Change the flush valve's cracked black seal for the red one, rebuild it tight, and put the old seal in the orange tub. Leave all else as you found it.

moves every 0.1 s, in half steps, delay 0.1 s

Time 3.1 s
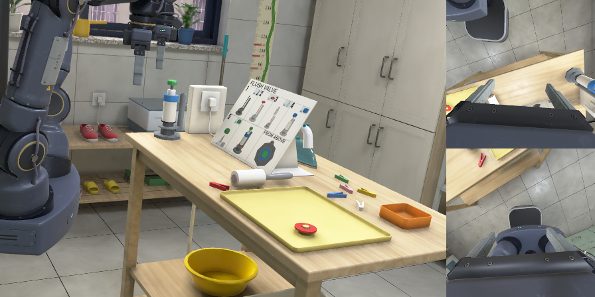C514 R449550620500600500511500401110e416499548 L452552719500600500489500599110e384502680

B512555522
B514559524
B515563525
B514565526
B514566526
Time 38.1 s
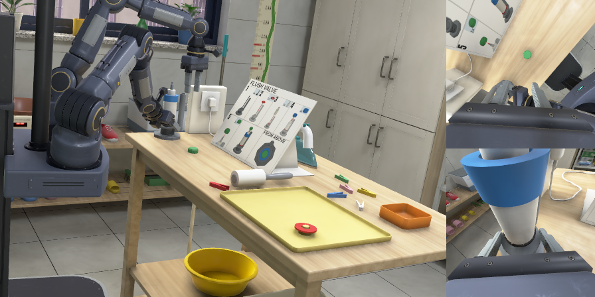C514 R459624809536555575590501456080e432534711 L478578776501600500448500415048e403505762

L451464576502472501500
L446482580502468501500
L444494584500466500500
L446502580500466500500
L452512574502468501500
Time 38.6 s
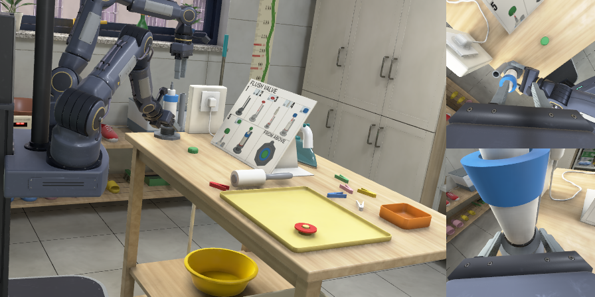C514 R459624809536555575590501456080e432534711 L464571797501600500474500403048e393503767

L466536550502478501500
L482558522500490500500
L493562505
L498556499
L499540497
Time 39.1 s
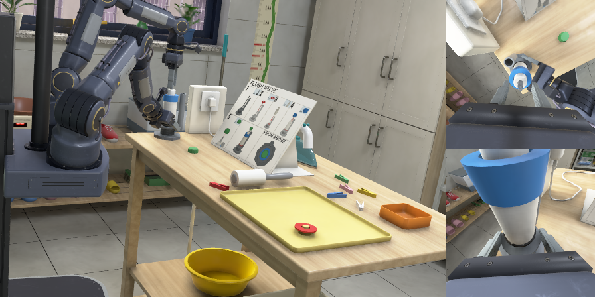C514 R459624809536555575590501456080e432534711 L458584807500600500488500401048e392504769

L499524497
L499512497
hold
hold
L499496497500500500472
hold
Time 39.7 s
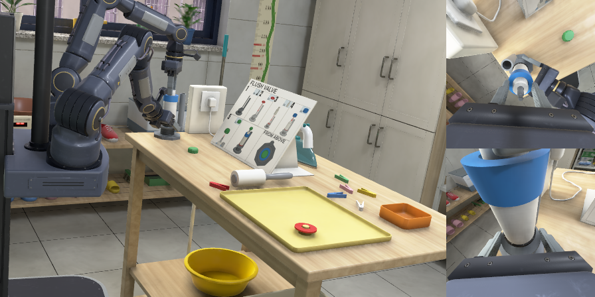C514 R459624809536555575590501456080e432534711 L458589807500600500488500401048e394505770

L499498497
hold
hold
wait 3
L499476497
R499498497501500498513 L499450497
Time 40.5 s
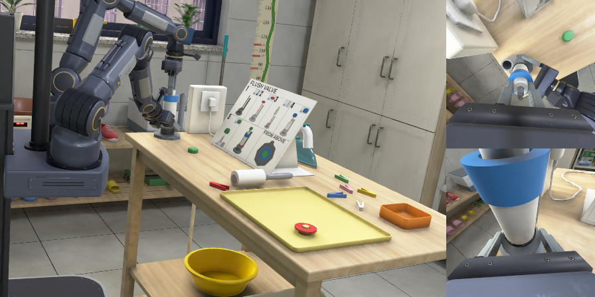C514 R459624809536555575590501456080e432534711 L458589807500600500488500401031e394505770

L497422496
L497404496
L499394497
L499392497
R501498498 L498388499
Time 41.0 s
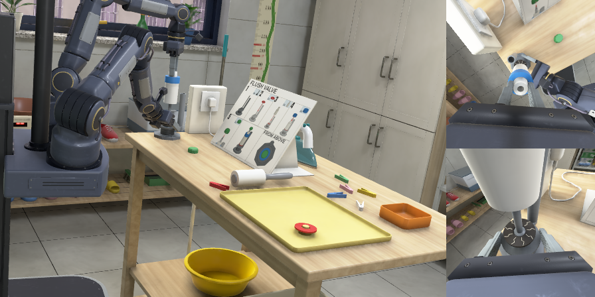C514 R459624809536554576590500456080e433534711 L458568807501600500488500401031e390503768

R501496498498500499500 L496398504502496501500
R500488496489500504500 L483430529502484501500
R498480495480500508500 L466468559500472500500
R500480496480500508500 L455488576500464500500
R496472500487500507500 L455496576500462500500
